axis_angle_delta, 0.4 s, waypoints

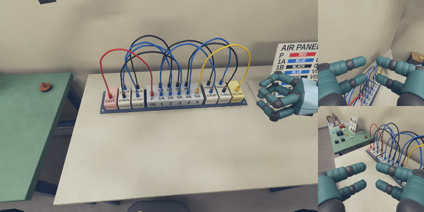R 387 -247 337, 39 85 -34, 89 -45 -10, 15, tips 19 -15 109, 19 16 109, -19 16 109, -19 -16 109. L 557 143 550, 55 -83 -5, -82 -55 17, 15, tips 19 16 109, 19 -16 109, -19 -16 109, -19 16 109. Base. Head 0 54. Camera 125 0 647, 58 0 -81, 0 -100 0

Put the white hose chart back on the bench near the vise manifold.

right position: 0.0 0.0 0.0; gripper: 1.5; thumb: 0.0 0.0 0.0; index: 0.0 0.1 0.0; middle: 0.0 0.0 0.0; ring: 0.0 0.0 0.0
left position: 0.0 0.0 0.0; gripper: 9.4; thumb: 0.0 4.3 2.3; index: 0.0 -4.3 2.3; middle: 0.0 -4.3 2.3; ring: 0.0 4.2 2.3
base: 0.0 0.0 0.0
